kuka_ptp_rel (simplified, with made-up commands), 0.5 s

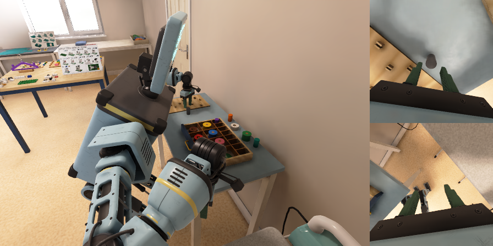R joints -46 102 98 133 105 -102 67, 359 -337 181, 0 0 -100, -18 -98 0, 63. L joints 128 118 -97 127 87 -90 -26, 258 542 68, 0 0 -100, -58 -82 0, 46. Torso joints 327. Base. Camera 329 -705 720, -6 84 -54, 100 6 -2

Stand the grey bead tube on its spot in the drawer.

R: PTP_REL {A1 -0.16, A2 -0.06, A3 -0.12, A4 0.06, A5 -0.17, A6 0.15, A7 -0.04}
L: PTP_REL {A1 -2.38, A2 -1.42, A3 -4.77, A4 -0.43, A5 -3.60, A6 5.99, A7 1.34}
SET_torso({t1 1.2})
